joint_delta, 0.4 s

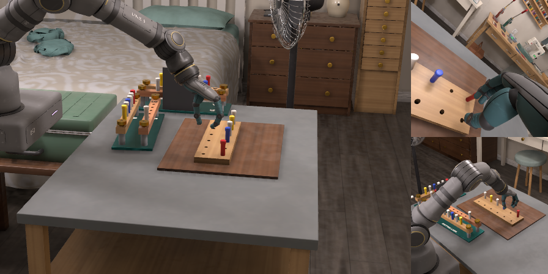R joints 24 47 45 91 -82 42 80, 606 50 102, -1 -1 -100, 95 -30 -1, 28, tips 13 19 104, 17 60 105, 4 60 105. Torso joints 514. Base. Camera 834 -1588 662, -13 93 -34, 99 15 2

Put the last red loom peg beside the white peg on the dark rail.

R486588482368517488415500t500500500i500501500m500501500 B500500500
